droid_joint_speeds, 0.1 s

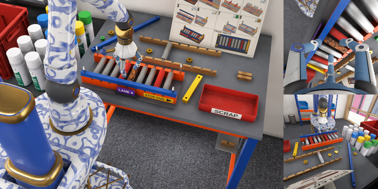R joints 1 12 -16 132 6 37 -30, 372 -90 113, 0 0 -100, 99 15 0, 55, tips 0 -36 146, 31 18 147, -30 18 147. Torso joints 539. Base. Camera -529 -518 1077, 61 25 -75, 36 -93 -1

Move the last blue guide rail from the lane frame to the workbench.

[0.11, -0.09, -0.09, 0.19, 0.02, -0.09, -0.03, 0.62, 0.000, 0.000, 0.000, 0.000, 0.000, 0.000, 0.000, 0.000, 0.000, 0.000, 0.000, 0.000, 0.00]
